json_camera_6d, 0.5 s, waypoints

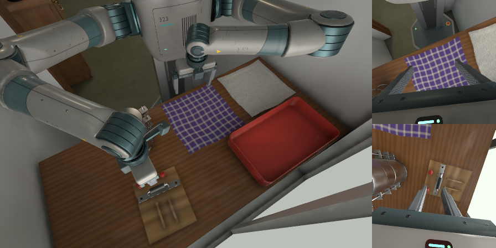R -113 153 584, 3 51 86, 50 74 -45, 44. L 27 -157 790, -4 32 95, 96 -26 12, 128. Base. Camera 1527, -3 -52 -86
{"right": {"position": [-0.113, 0.153, 0.584], "rotation": [0.865, -0.443, 0.235, 0.501, 0.736, -0.454], "gripper": 0.044}, "left": {"position": [0.027, -0.157, 0.790], "rotation": [-0.290, -0.912, 0.292, 0.956, -0.264, 0.124], "gripper": 0.128}, "base": [0.000, 0.000, 0.000]}

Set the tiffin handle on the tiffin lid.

{"right": {"position": [-0.101, 0.192, 0.611], "rotation": [0.912, -0.366, 0.183, 0.408, 0.773, -0.486], "gripper": 0.044}, "left": {"position": [0.027, -0.157, 0.790], "rotation": [-0.287, -0.913, 0.289, 0.957, -0.259, 0.132], "gripper": 0.128}, "base": [0.000, 0.001, 0.000]}
